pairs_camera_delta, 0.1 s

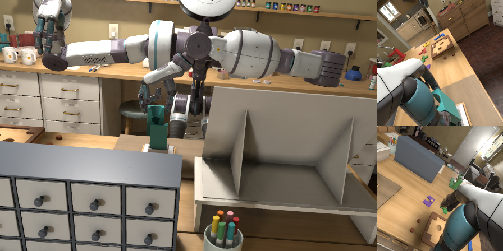R -477 -283 1131, -7 91 40, -3 40 -92, 119, tips 21 -13 152, 30 130 154, 6 130 155. L -110 -57 1071, -9 92 38, 98 2 18, 31, tips 22 -22 153, 22 -92 155, 9 -55 79. Base. Camera 554, 8 -91 -40

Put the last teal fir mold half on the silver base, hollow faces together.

R: position x=+0 y=+0 z=+0 rotation rx=+0.1 ry=+0.0 rz=+0.0 | L: position x=+12 y=+5 z=-3 rotation rx=-0.1 ry=+7.5 rz=+2.8 grip=-15 thumb thumb_x=+2 thumb_y=-28 thumb_z=-6 index index_x=+4 index_y=+27 index_z=-7 middle middle_x=+0 middle_y=+0 middle_z=+0 | base forward=+0 left=+0 turn_left=+0.0
